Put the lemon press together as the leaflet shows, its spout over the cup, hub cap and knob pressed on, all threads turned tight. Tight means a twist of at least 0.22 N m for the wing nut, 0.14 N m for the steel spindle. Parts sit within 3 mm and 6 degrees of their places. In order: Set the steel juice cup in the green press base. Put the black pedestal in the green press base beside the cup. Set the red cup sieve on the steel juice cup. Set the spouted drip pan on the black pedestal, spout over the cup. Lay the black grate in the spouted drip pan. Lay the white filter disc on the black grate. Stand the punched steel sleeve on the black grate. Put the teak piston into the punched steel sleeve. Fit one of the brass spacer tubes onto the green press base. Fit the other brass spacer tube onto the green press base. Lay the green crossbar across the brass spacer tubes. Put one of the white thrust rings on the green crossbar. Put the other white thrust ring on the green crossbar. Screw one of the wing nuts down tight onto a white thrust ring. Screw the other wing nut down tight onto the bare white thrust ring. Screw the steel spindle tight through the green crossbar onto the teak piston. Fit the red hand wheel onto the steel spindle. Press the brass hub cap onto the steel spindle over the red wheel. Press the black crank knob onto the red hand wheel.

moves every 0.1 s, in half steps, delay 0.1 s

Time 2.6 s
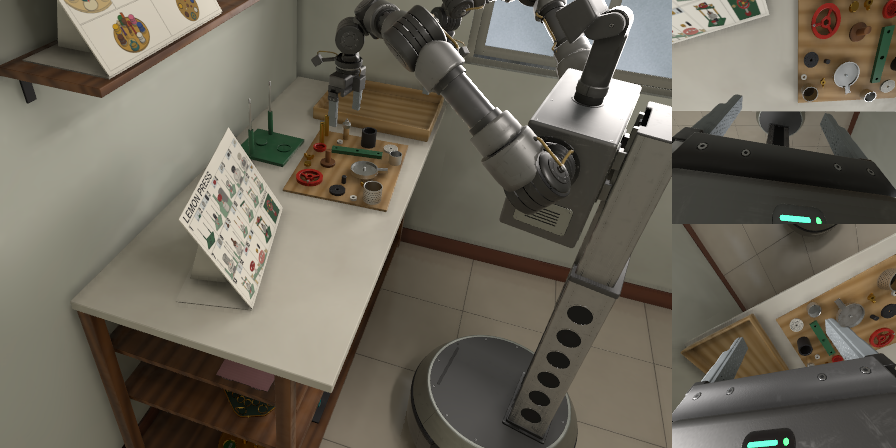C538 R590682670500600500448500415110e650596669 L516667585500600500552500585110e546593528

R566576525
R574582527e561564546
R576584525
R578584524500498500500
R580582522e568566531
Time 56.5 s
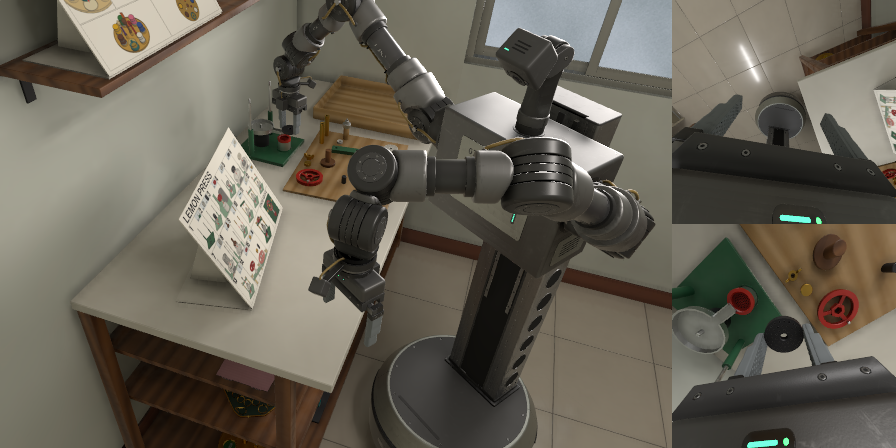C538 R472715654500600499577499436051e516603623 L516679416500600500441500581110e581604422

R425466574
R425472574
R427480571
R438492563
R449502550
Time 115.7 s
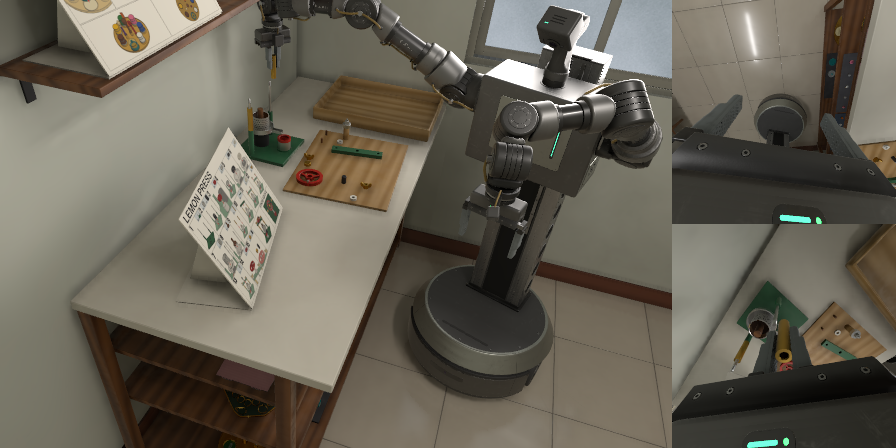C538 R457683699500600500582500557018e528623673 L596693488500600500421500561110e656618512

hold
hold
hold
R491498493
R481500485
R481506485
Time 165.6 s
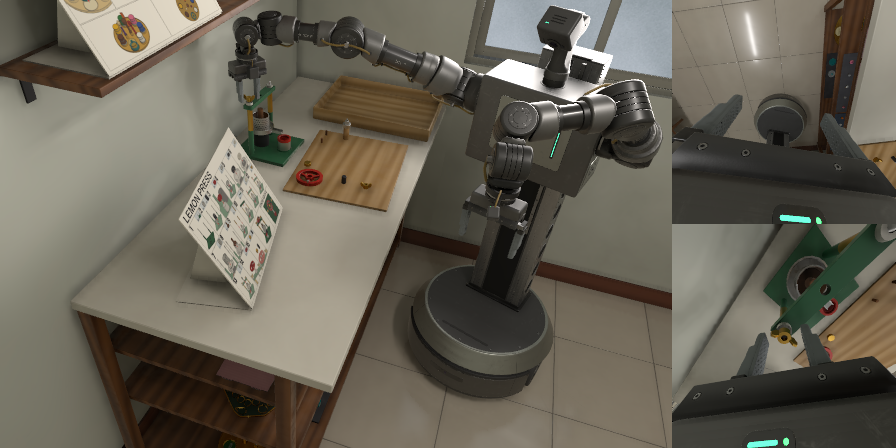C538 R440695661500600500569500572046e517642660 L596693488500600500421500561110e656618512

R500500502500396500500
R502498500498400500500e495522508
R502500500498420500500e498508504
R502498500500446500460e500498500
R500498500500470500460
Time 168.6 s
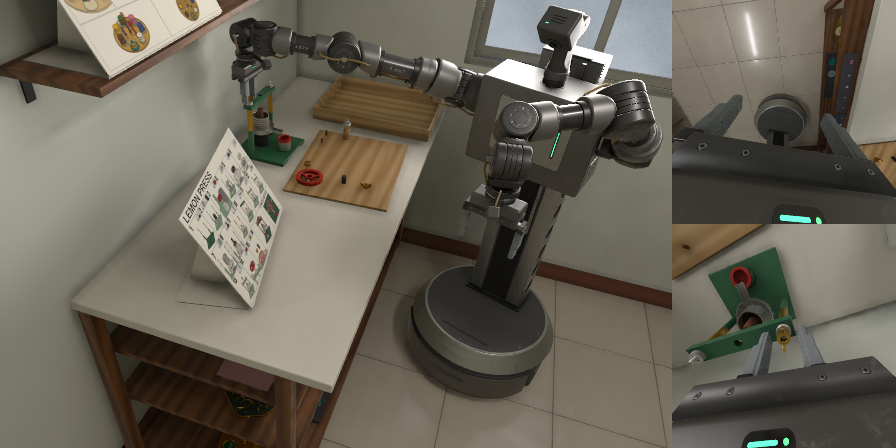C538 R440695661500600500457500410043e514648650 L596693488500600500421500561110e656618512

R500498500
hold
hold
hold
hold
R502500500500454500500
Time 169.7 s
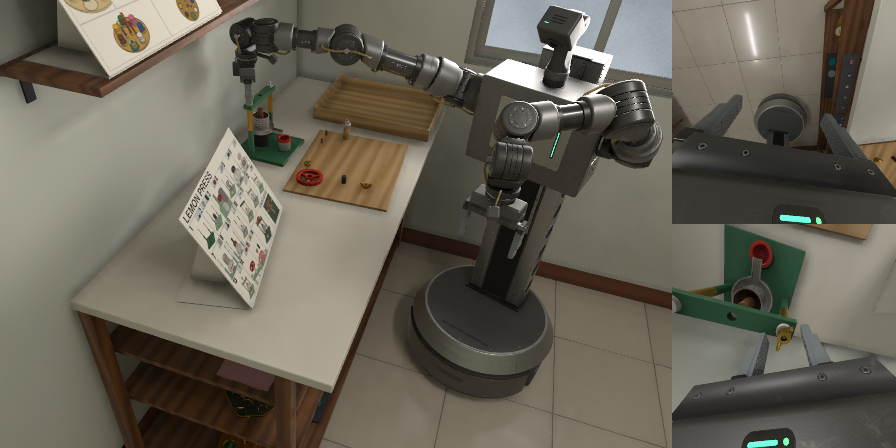C538 R440695661500600500524500403046e516641652 L596693488500600500421500561110e656618512

R500498500500384500500
R500498500500384500500
R500498500500384500500
R502500500498382500500
R502500502498384500500
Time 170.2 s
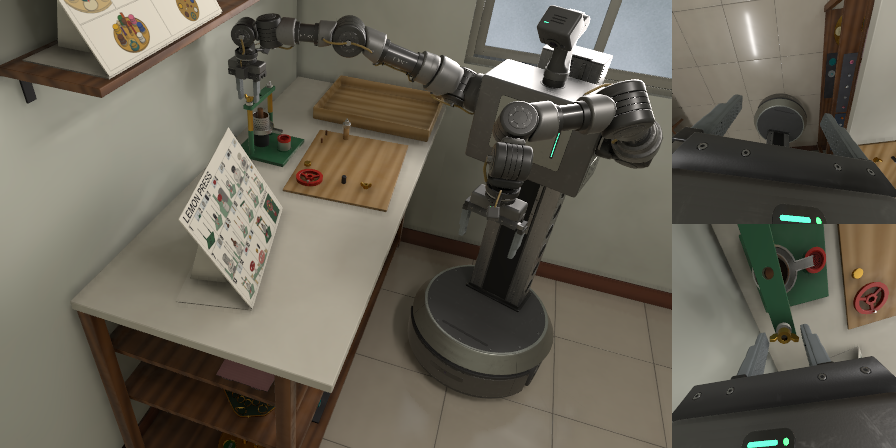C538 R440695661500600501596500472046e518637656 L596693488500600500421500561110e656618512

R500500502500386500500e497518520
R500498500500384500500
R500500500500382500500
R500500500498384500500
R500500500500382500500
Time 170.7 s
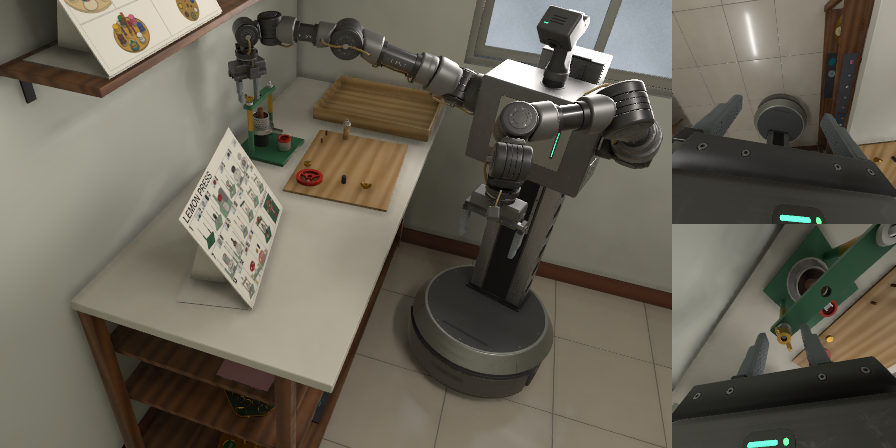C538 R440695661500600500574500568046e517642660 L596693488500600500421500561110e656618512

R500500500500384500500e495524508
R500500500500384500500e498508502
R502500500498382500500e500498502
R502498500500382500500e500500502
R500498500500382500500e500502500
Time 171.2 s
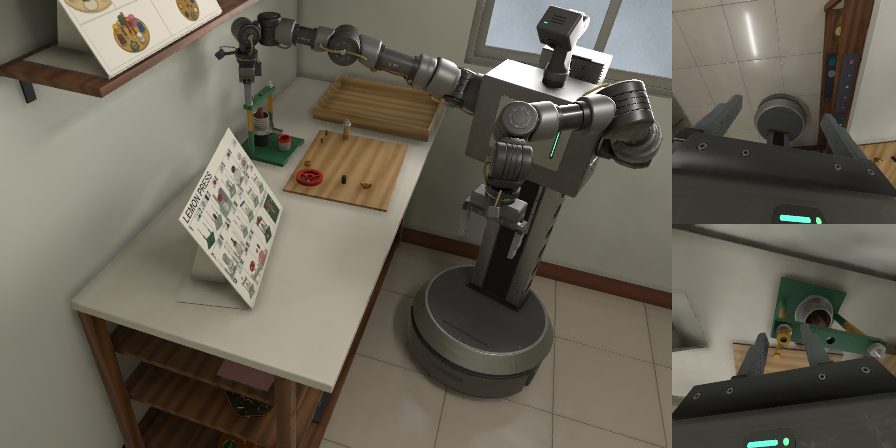C538 R440695661500600500470500595046e516646662 L596693488500600500421500561110e656618512

R500500500500382500500e500500500
R500500500500382500500e500498500
R500498500500382500500e500498500
R502498500500382500500e500500500
R502500500500382500500e500498500
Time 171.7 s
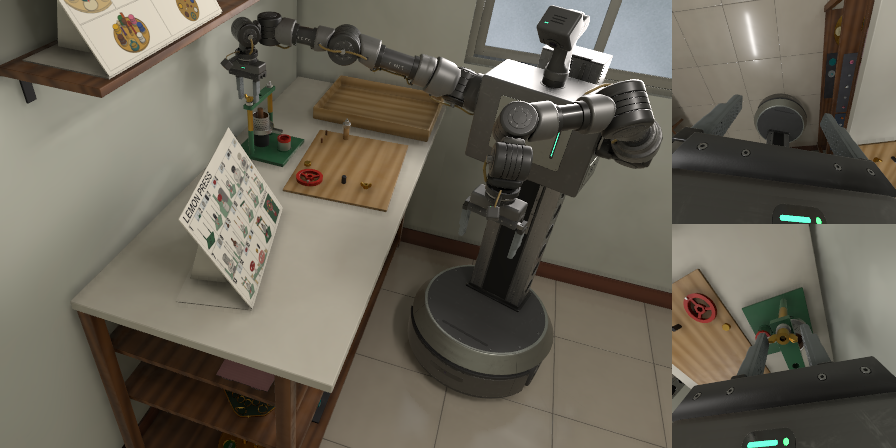C538 R440695661500600500403500523046e516646662 L596693488500600500421500561110e656618512

R500500502500384500500e500500500
R500500500500388500500e500502500
R500500500500414500500e500502500
R500498500500442500460
R502498500500468500460e500498500
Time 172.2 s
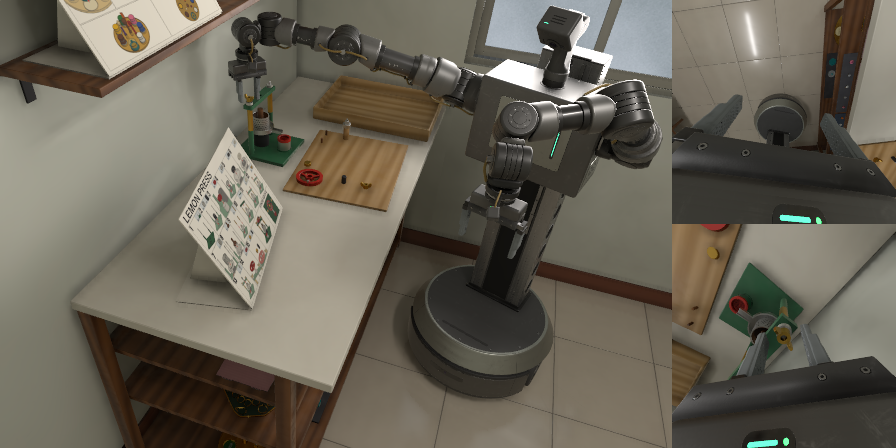C538 R440695661500600500419500442046e516646662 L596693488500600500421500561110e656618512

R502500500500490500460
R500500498500538500461
R500498500500586500500
R502498500500612500500
R500498500500618500500
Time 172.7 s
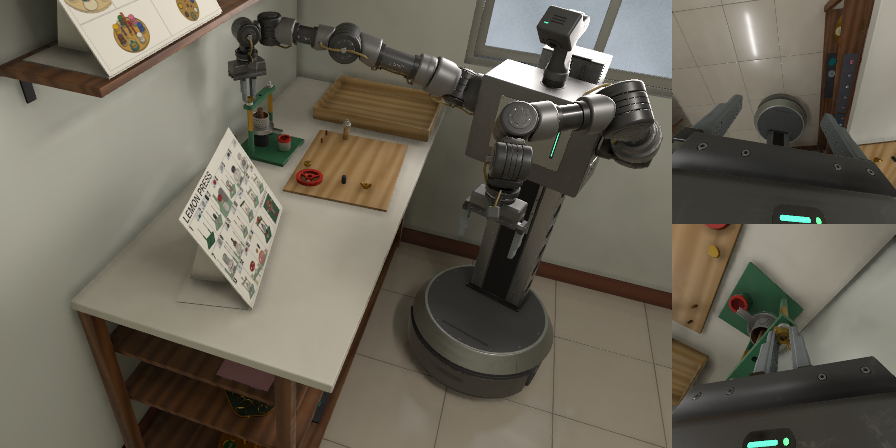C538 R440695662500600500407500463016e517642661 L596693488500600500421500561110e656618512

R500498500500618500500
R500498500500620500500
R500498500500618500500
R498498500500616500500
R498498500500620500500
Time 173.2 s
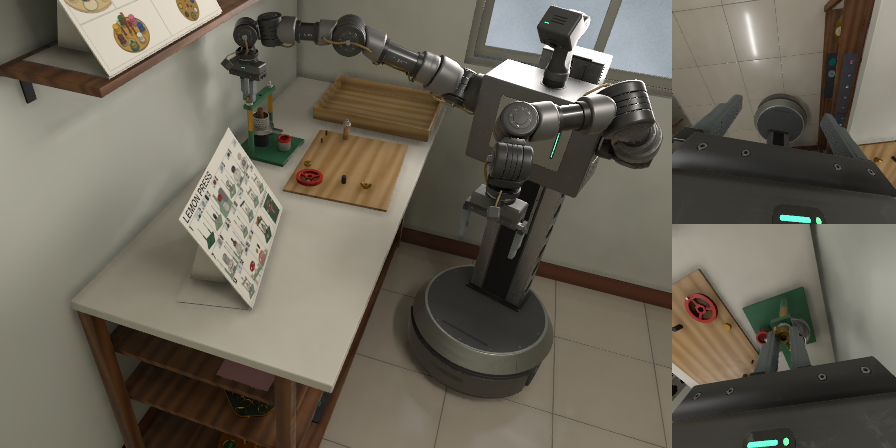C538 R441695661500600500421500561016e518637656 L596693488500600500421500561110e656618512

R498498500500618500500
R496498500502616500500
R496498500502618502500e488530477
R496498500500618502500e491524485
R496498502500618502500e496514494
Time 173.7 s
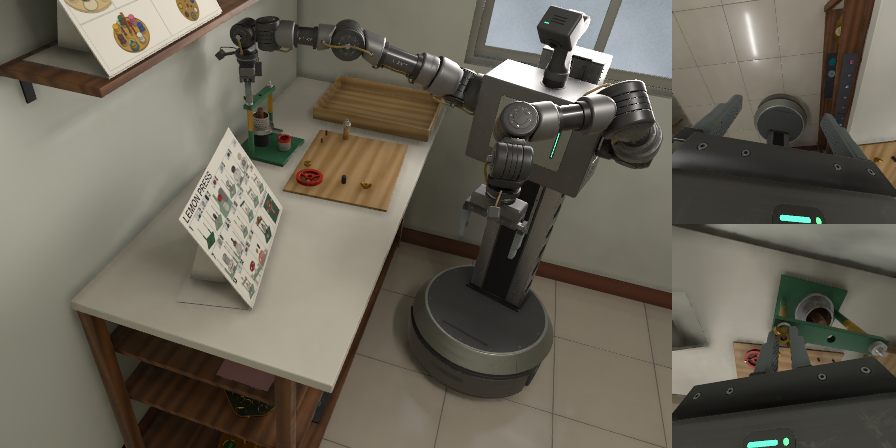C538 R441696661501600500501500600016e517640653 L596693488500600500421500561110e656618512

R496498502500618502500e498504500
R496498502502620502500e500504496
R496498504502618502500e500502498
R498498504502618502500e498502498
R498498504500620500500e502500500
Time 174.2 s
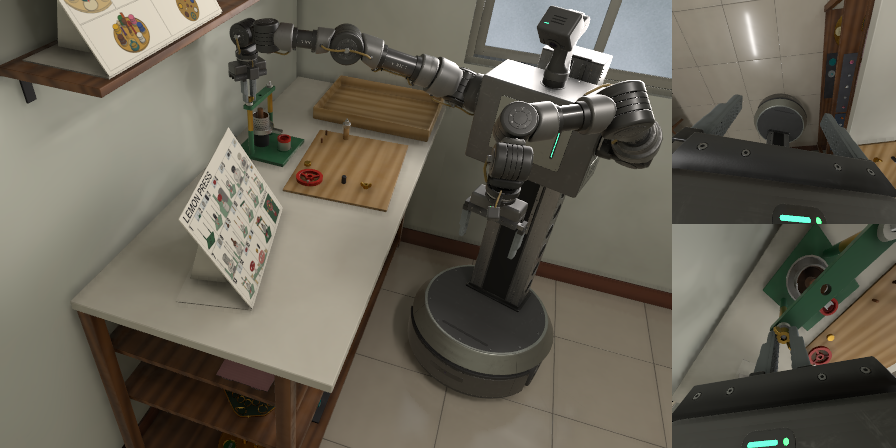C538 R441696661500600500591500541016e516642652 L596693488500600500421500561110e656618512

R498498504500620500500e500500502
R498498504500618500500e500500504
R500498504502618500500e500502498
R500498504502618500500e500502498
R500498504500618500500e500504500
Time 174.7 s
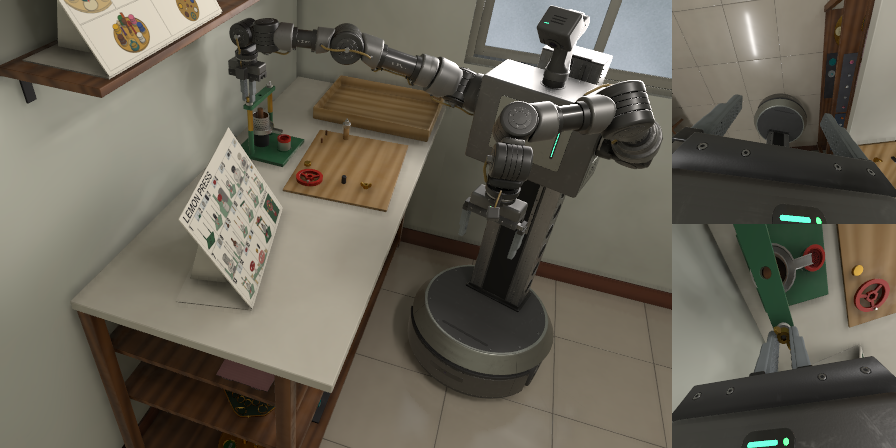C538 R440696661500600500582500442016e516642652 L596693488500600500421500561110e656618512

R502498504500618500500e500502500
R502498504500618500500
R502498504500618500500
R502498502500612500500e491530493
R502498502500586500500e496512498
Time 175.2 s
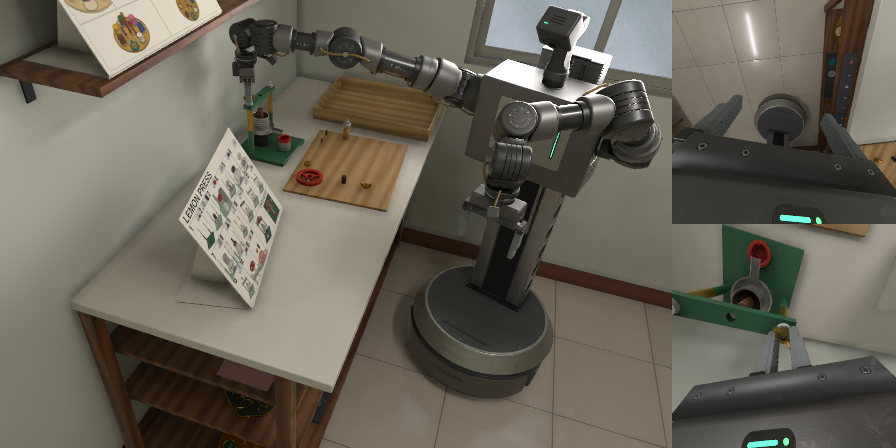C538 R440696661500600500492500400016e515647651 L596693488500600500421500561110e656618512

R502498502500558500530
R502498502500532500500
R502498502500516500500
R502500502500506500500
hold
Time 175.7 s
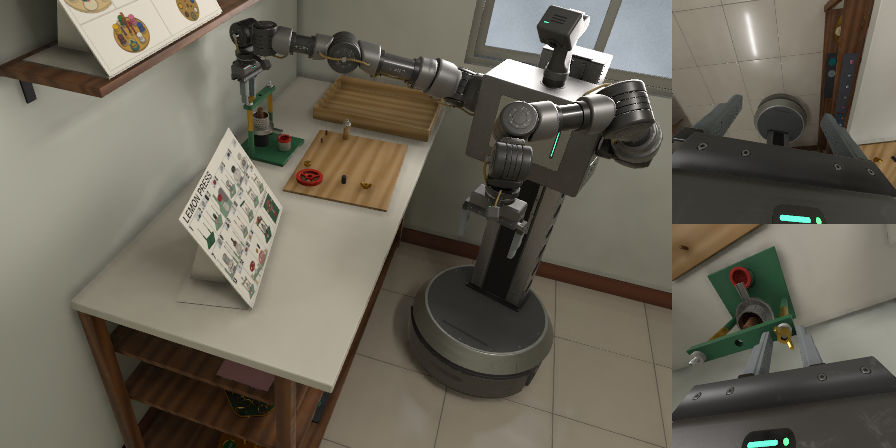C538 R440695662500600500455500411041e514648650 L596693488500600500421500561110e656618512

R500500500
hold
hold
hold
hold
R500500500500456500500
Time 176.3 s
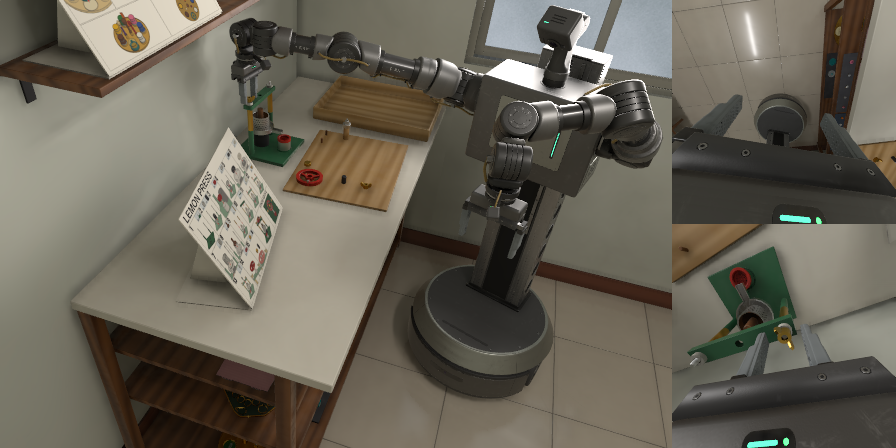C538 R440696662500600500455500411046e514648650 L596693488500600500421500561110e656618512

R500500500500410500500
R502498500500386500500
R502498498500384500500
R500498498500382500500
R500498500500384500500
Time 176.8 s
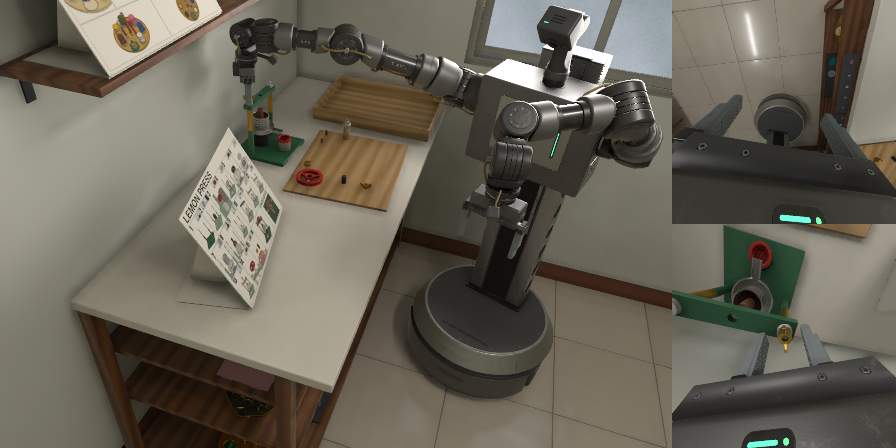C538 R440696661500600500523500403046e516641652 L596693488500600500421500561110e656618512

R500500500500386500500
R500500500500386500500
R502498500500386500500
R502498500498386500500
R500500500498384500500e499510520
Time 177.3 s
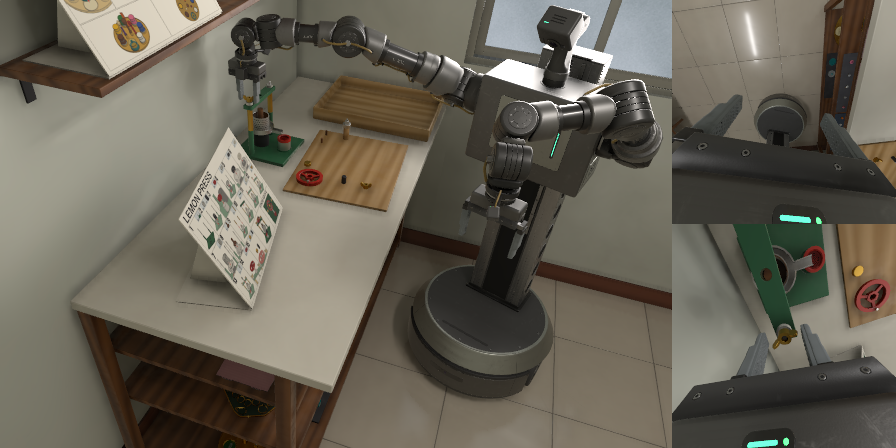C538 R440696661500600501595500468046e518637656 L596693488500600500421500561110e656618512

R500500500500386500500
R500500500500386500500e493528521
R500500500500386500500
R500500500498386500500
R500500500498386500500
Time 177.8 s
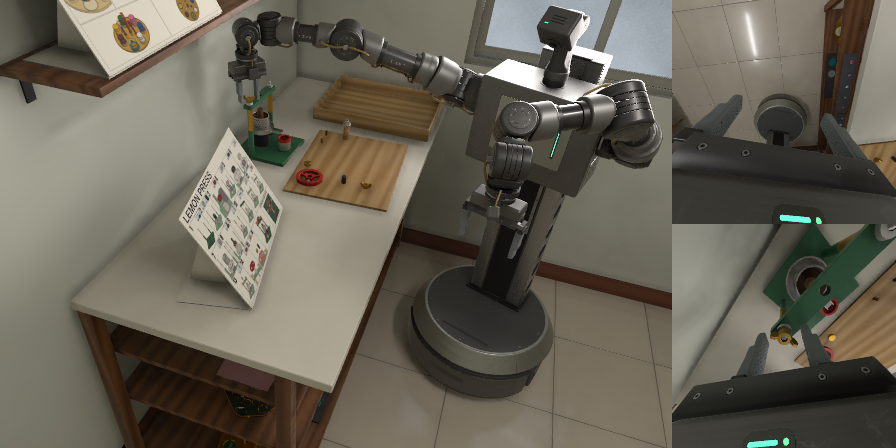C538 R440696661500600501570499572046e516644661 L596693488500600500421500561110e656618512

R502498500498384500500e497520510
R502500500500390500500e500506504
R502498498500414500500e500498498
R500498500500444500460e502494498
R500498500500470500460
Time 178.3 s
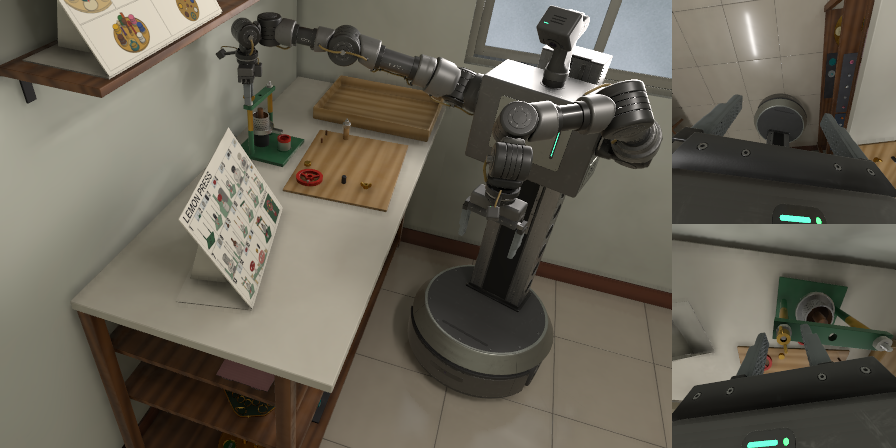C538 R440696661500600500493500600046e515647662 L596693488500600500421500561110e656618512

R500500500500492500460
R500500500500538500469
R500500500500584500500
R500500500500612500500
R500500500500618500500
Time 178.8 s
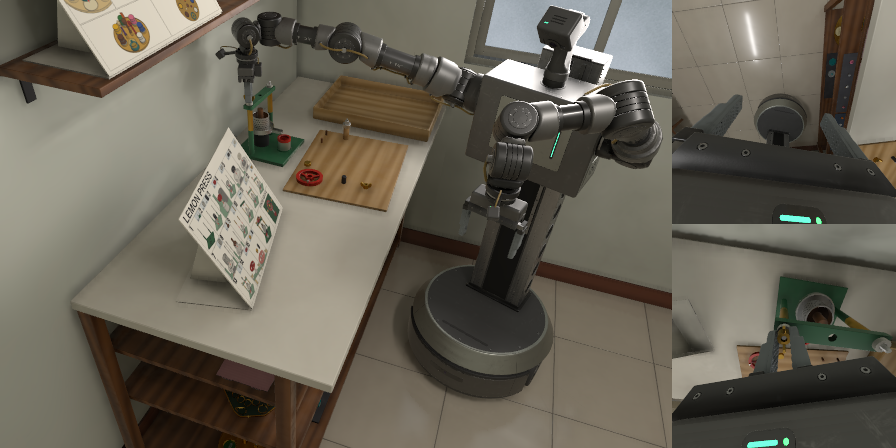C538 R440696661500600500507500600017e516644661 L596693488500600500421500561110e656618512

R500500500500618500500
R500500500500616500500
R500500500500616500500
R500500500500616500500
R500500500500616500500
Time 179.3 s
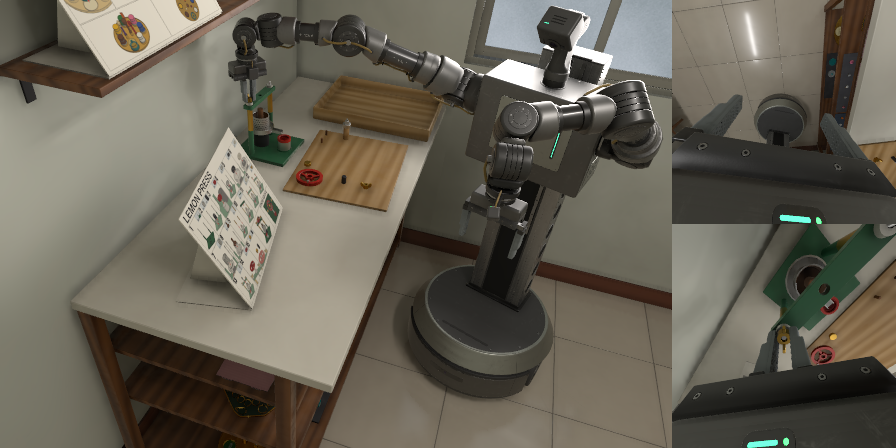C538 R440696661500600500589500546017e518637657 L596693488500600500421500561110e656618512

R500500500500616500500
R500500500500616500500e495514486
R500500500500616500500
R500500500500616500500
R500500500500616500500e493518492
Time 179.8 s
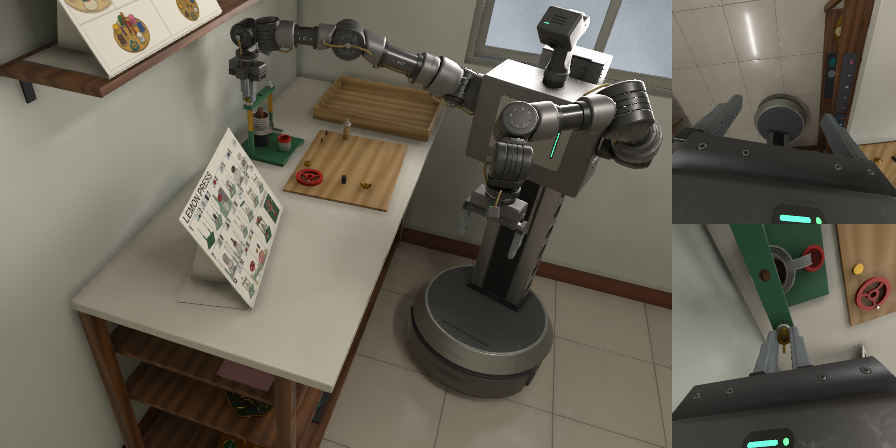C538 R440696661500600500586500449017e517640653 L596693488500600500421500561110e656618512

R500500500500614500500e496512496
R498500500500616500500e498512496
R498500500500616500500
R498500500500612500500
R498500500500586500500e494522496
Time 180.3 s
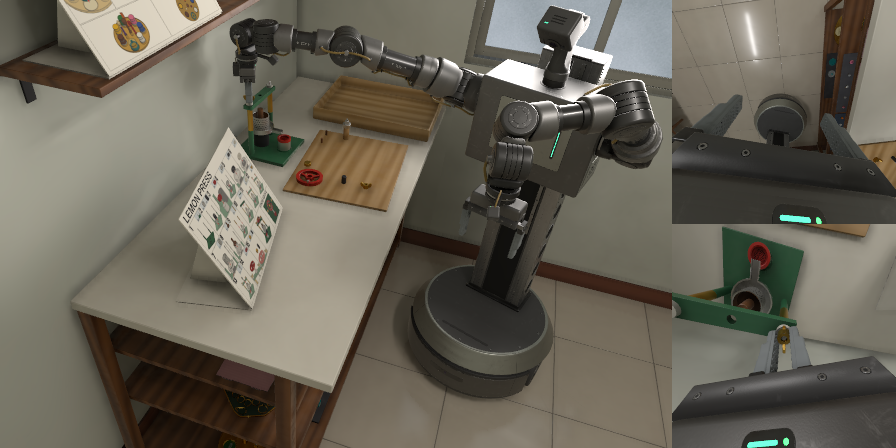C538 R441696661500600500501500400017e515644651 L596693488500600500421500561110e656618512

R498500500500556502530
R500500502500532502500
R500500500500516500500
R500500500500506500500
hold
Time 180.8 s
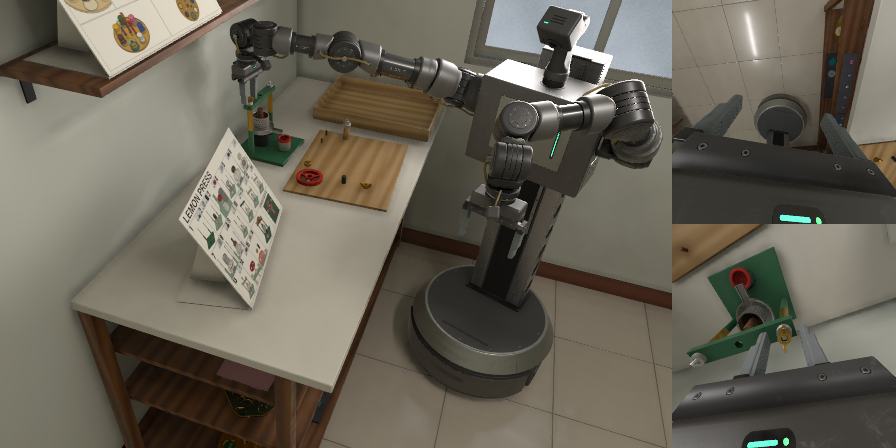C538 R440696661500600500455500411047e515647650 L596693488500600500421500561110e656618512

hold
R500498500500500500500
hold
hold
hold
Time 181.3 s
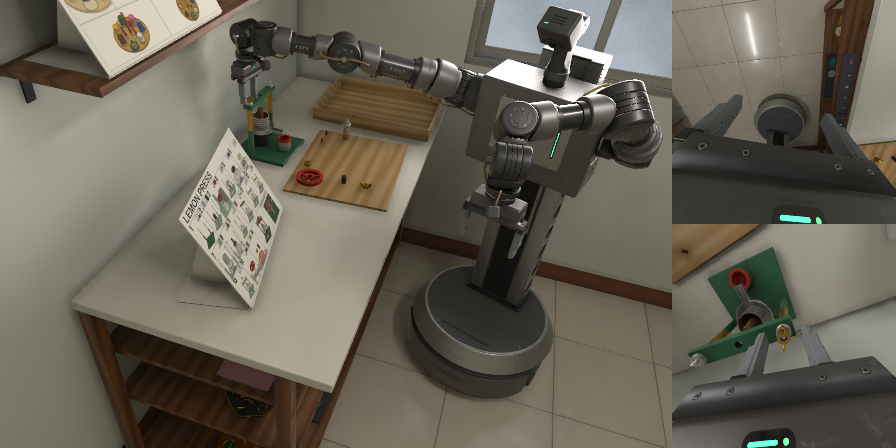C538 R440696661500600500454500411047e514648650 L596693488500600500421500561110e656618512

R502500500500456500500
R502500500500414500500
R502498500500392500500
R500498500500390500500
R500498500500388500500
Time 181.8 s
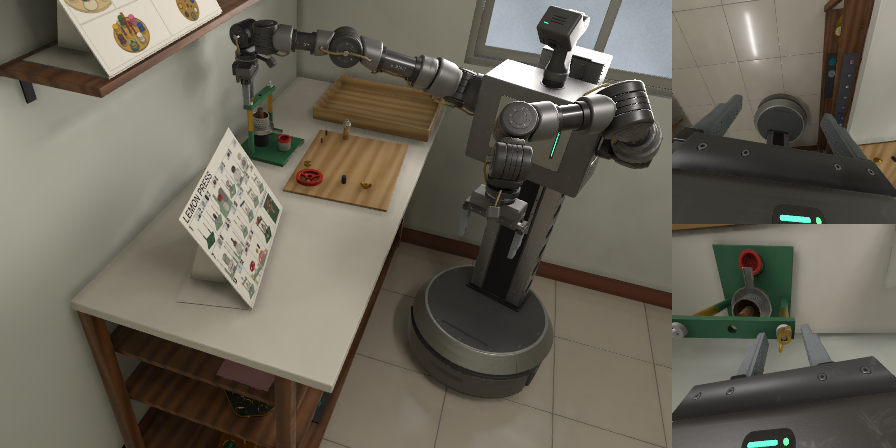C538 R440696661500600500510500400047e516641652 L596693488500600500421500561110e656618512

R500500500500388500500
R500500500500388500500
R500498500500388500500
R500498500500390500500
R500498500498390500500
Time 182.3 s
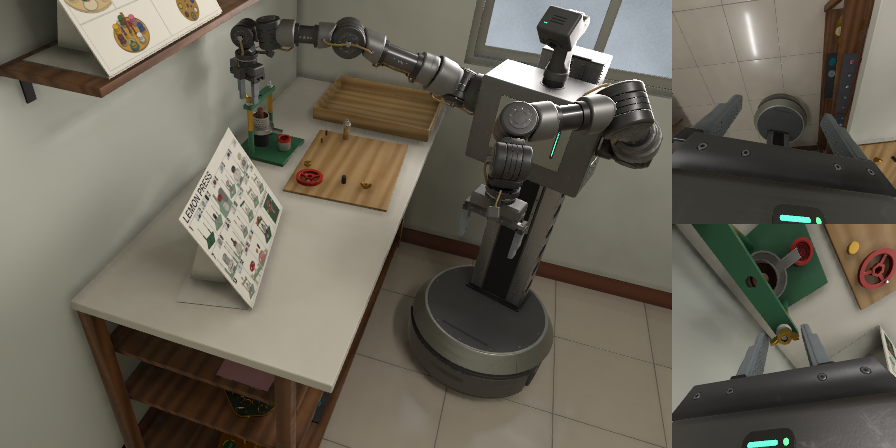C538 R440696661500600500588500453047e518638656 L596693488500600500421500561110e656618512

R502500500498390500500
R502500500500390500500
R500500500500390500500e495520516
R500500500500390500500e491532521
R500500500498392500500
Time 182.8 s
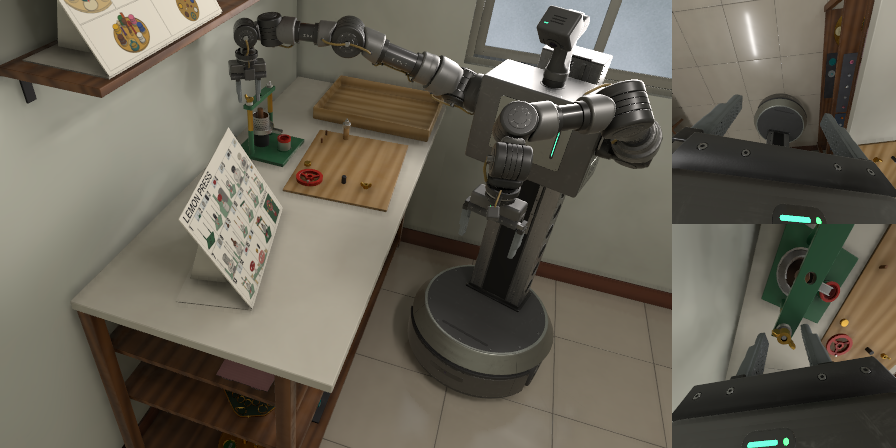C538 R440696661500600500592500539047e517639659 L596693488500600500421500561110e656618512

R500500500498390500500
R500500502500390500500
R502500500500388500500e498510504
R502498500500390500500e502496502
R502498498498390500500e500498500
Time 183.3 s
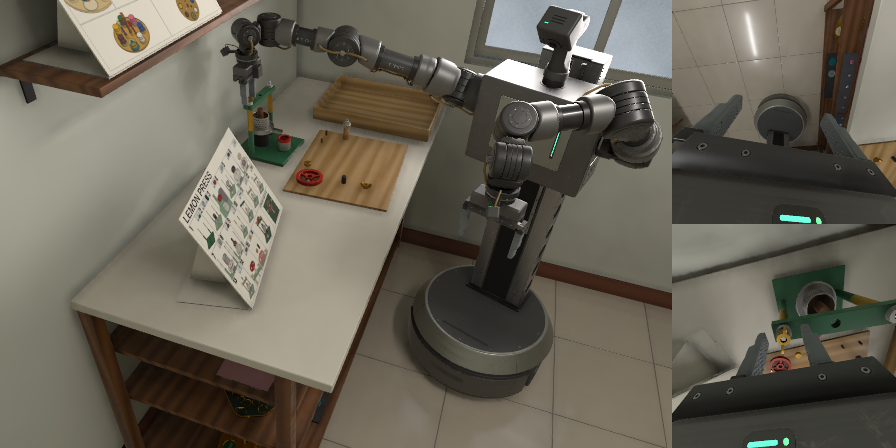C538 R440696661500600500511500599047e516646662 L596693488500600500421500561110e656618512

R500498500500390500500e498506500
R500500500500388500500e500502500
R500500500500388500500e502494500
R500500500500388500500e500498500
R500498500500390500500e500498498
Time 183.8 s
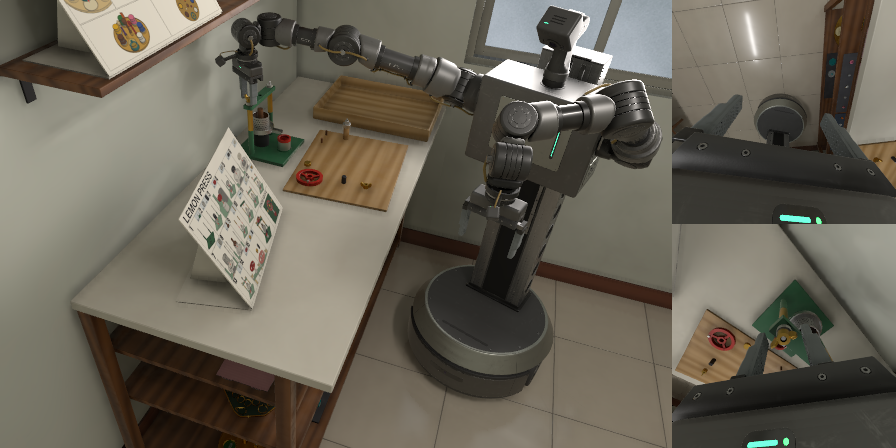C538 R440696661500600500424500565047e516646662 L596693488500600500421500561110e656618512

R502500500500388500500e500502502
R502500500500388500500e498506502
R500498500500388500500e500502502
R500498500500388500500e500498498
R500498500500392500500e500498498
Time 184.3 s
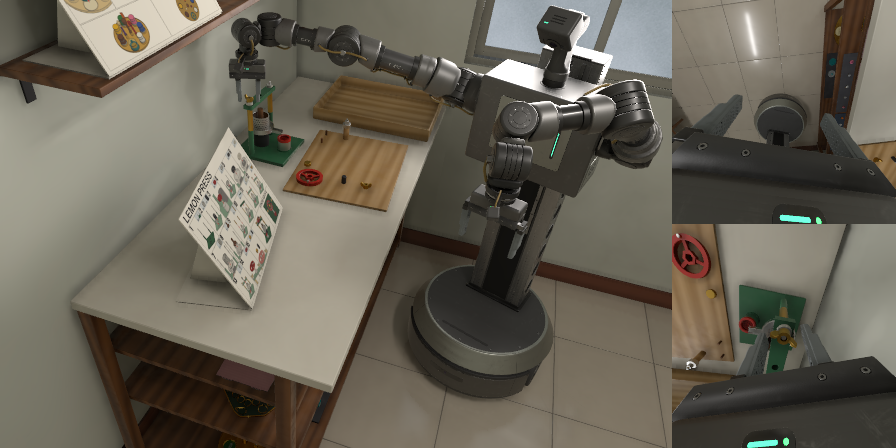C538 R440696661500600500401500483047e515647662 L596693488500600500421500561110e656618512

R502500500500416500500e500498500
R500500500500444500460
R500500500500468500460
R500500500500490500460
R502500500500536500500
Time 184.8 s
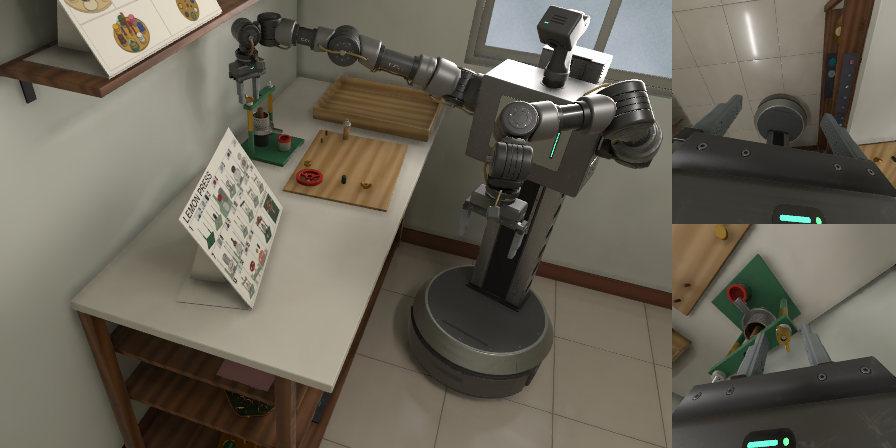C538 R440696661500600500432500427047e515647662 L596693488500600500421500561110e656618512

R502498500500582500467
R502498500500606500500
R500498500500610500500
R500498500500610500500
R500498500500612500500
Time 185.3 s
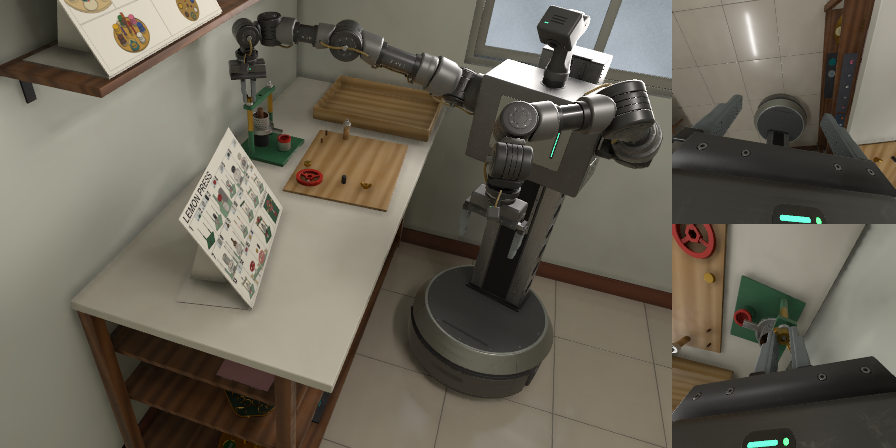C538 R440696661500600500402500482016e517642660 L596693488500600500421500561110e656618512

R500498500500612500500
R500498500500612500500
R500498500500612500500
R498498500500610500500
R498498500500612500500
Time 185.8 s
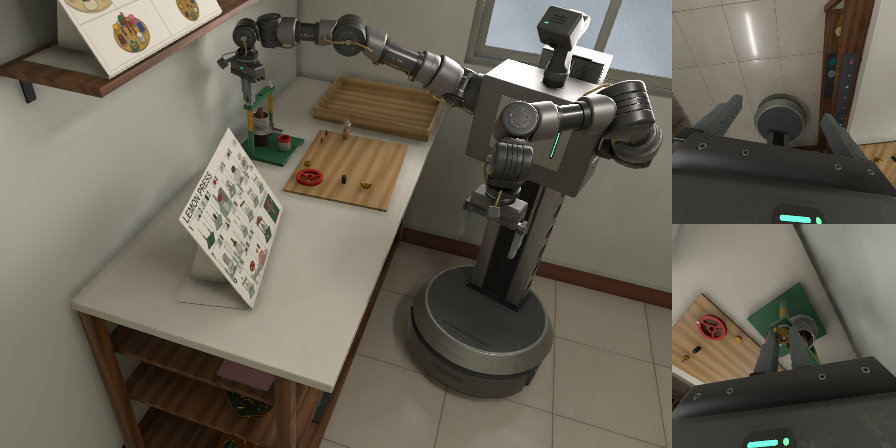C538 R441696661500600500430500572016e518637656 L596693488500600500421500561110e656618512

R498498500500610500500e493520482
R498498500500610500500
R498498500500610500500
R498498500502610502500e493516488
R498498500502610502500e498506494
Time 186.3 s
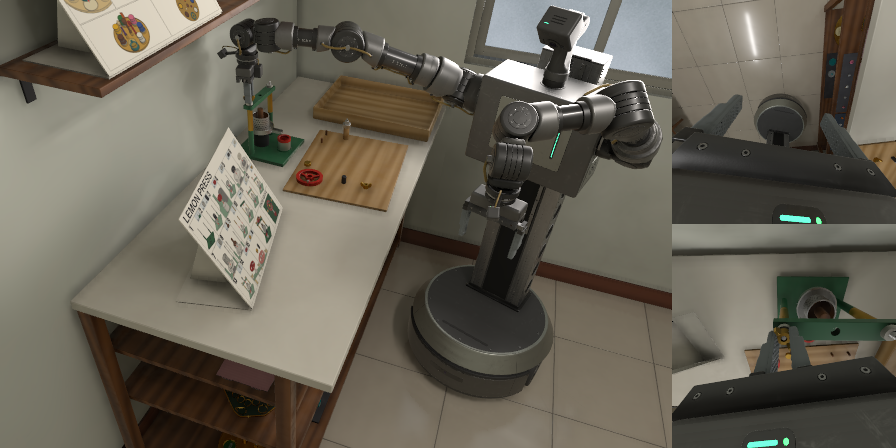C538 R441696661500600499530500595016e516642652 L596693488500600500421500561110e656618512

R498498500500610500500e502502498
R498498502500610500500e500504500
R498498502500610500500e502502498
R500498502500612500500e500500500
R500498502500612500500e500502498
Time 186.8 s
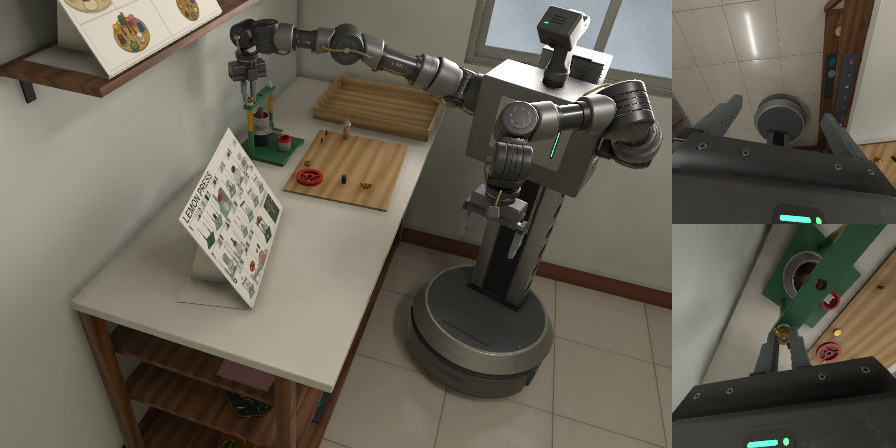C538 R440696661500600500592500538016e516642652 L596693488500600500421500561110e656618512

R500498502500612500500e500500500
R500498502500610500500e500500502
R500498502500610500500e500502500
R500498502500610500500e500504498
R500498502500612500500e500500500
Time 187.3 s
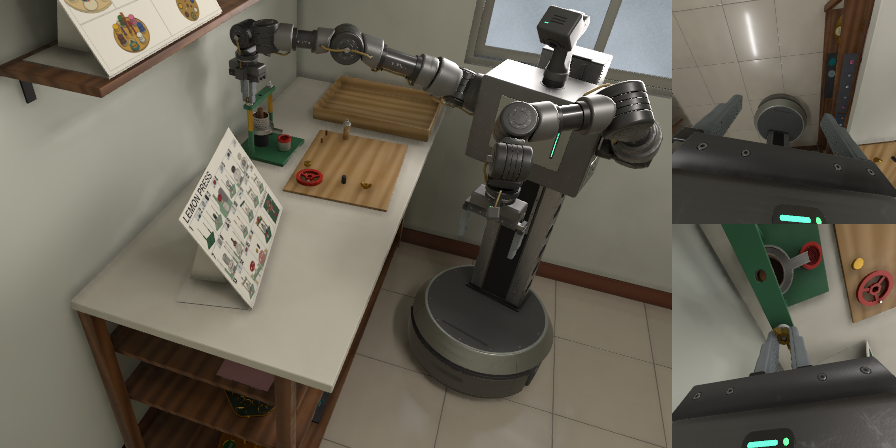C538 R440696661500600500578500437016e516642652 L596693488500600500421500561110e656618512

R500498502500612500500e498508498
R500498502500610500500
R500498500500610500500e493526490
R500498500500606500500e494522494
R500498500500584500500
